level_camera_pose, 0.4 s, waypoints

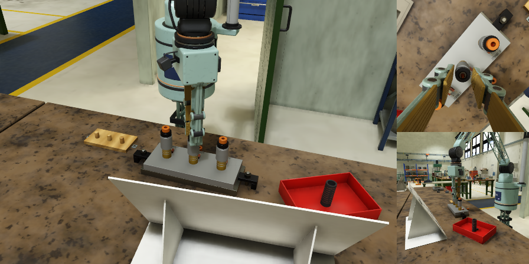R -5 485 754, 0 100 0, -26 0 97, 38. Camera 624, 1 54 84, 100 -1 0
R499621438500600500474500597038

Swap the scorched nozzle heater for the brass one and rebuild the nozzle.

R499621439500600500448500585017
